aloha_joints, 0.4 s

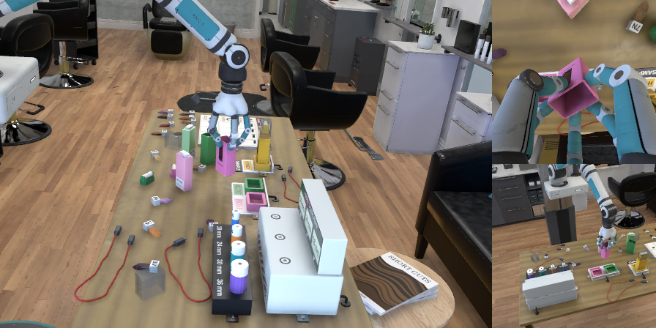R joints -12 54 76 0 50 -14, 690 135 166, 0 0 -100, 90 44 0, 34, tips 0 -27 146, 34 -11 146, 13 20 145, -13 20 145, -33 -10 146. Torso joints 846. Camera 517 -1210 703, 16 90 -41, 99 -13 8
[-0.210, 0.942, 1.329, -0.002, 0.872, -0.246, 0.21, 0.000, -0.027, 0.146, 0.034, -0.011, 0.146, 0.013, 0.020, 0.145, -0.013, 0.020, 0.145, -0.033, -0.010, 0.146, 0.846]

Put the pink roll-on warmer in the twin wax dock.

[-0.103, 1.076, 1.066, 0.000, 1.006, -0.080, 0.12, 0.000, -0.016, 0.142, 0.021, -0.007, 0.140, 0.009, 0.008, 0.140, -0.010, 0.007, 0.140, -0.018, -0.006, 0.140, 0.846]
